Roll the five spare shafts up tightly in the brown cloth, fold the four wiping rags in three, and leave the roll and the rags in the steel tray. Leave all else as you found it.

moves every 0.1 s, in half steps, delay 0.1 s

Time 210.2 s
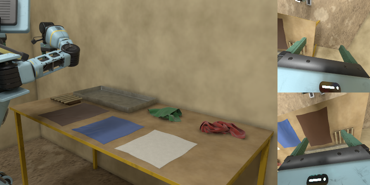C515 R364563650500600499425500566110e410542597 L266552700499600500425499567110e205519659

hold
hold
hold
hold
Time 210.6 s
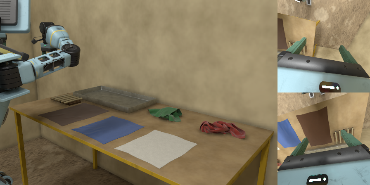C515 R364563650500600499425500566110e410542597 L266552699499600500425499567110e205519659

hold
R505502497500498500500
R509506491500494500500e512492490
R516510486500488500500e524488477
R523512479500484500500e531482468
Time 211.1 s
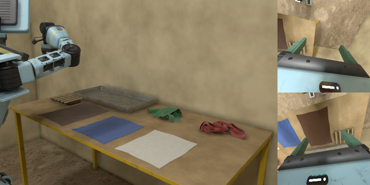C515 R365564649500600499424500565110e411541595 L266552700499600500425499567110e205519659

R532518472500478500500e538484461
R539520467500472500500e542478450 Le500498500
R546524462500468500500e545478442
R550526459500468500500e546480436
